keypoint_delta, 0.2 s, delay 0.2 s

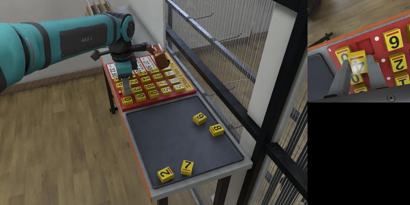R -120 549 725, 0 100 0, -20 0 98, 27. Camera 606, -3 65 76, 100 4 0

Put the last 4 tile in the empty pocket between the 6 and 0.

R488518512496500528502499474
